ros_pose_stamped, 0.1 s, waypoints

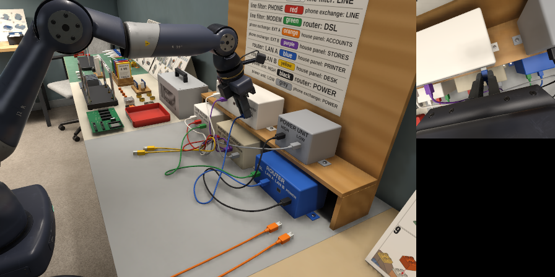R 728 -6 161, 39 0 -92, 0 -100 0, 13. Base. Camera 299 -643 486, 39 79 -48, 90 -44 1
pose: {position: {x: 0.7282, y: -0.0058, z: 0.1614}, orientation: {x: 0.980, y: 0.002, z: 0.201, w: 0.002}}
gripper: {position: 0.0127}
base: {forward: 0.0000, left: 0.0000, turn_left: 0.000}

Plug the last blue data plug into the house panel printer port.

pose: {position: {x: 0.7359, y: -0.0057, z: 0.1630}, orientation: {x: 0.979, y: 0.008, z: 0.205, w: -0.001}}
gripper: {position: 0.0000}
base: {forward: 0.0002, left: 0.0004, turn_left: 0.000}
